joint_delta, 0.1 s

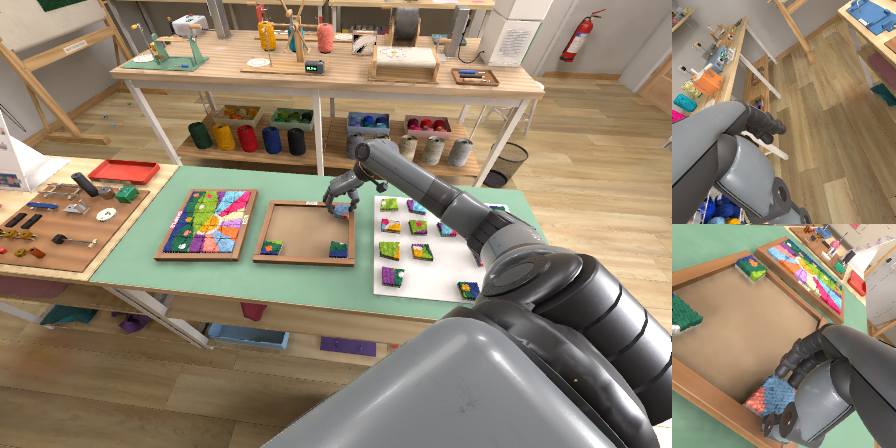R joints 21 51 -16 84 82 -68 -51, 582 -344 38, 0 1 -100, 53 85 0, 42, tips 17 17 124, 26 76 125, 6 75 125, -14 43 57. L joints -13 107 14 123 68 -89 102, 483 477 308, 0 1 -100, -39 -92 0, 96, tips 17 13 122, 29 -106 123, 6 -107 125, -18 -107 121. Torso joints 682. Base. Head -31 50. Camera 116 -40 632, 54 -33 -77, -52 -85 0

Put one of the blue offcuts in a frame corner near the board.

R502498500493500500495485t500510499i500496500m500493498r500500500 L500503499500502502501500r500500500 B500500500
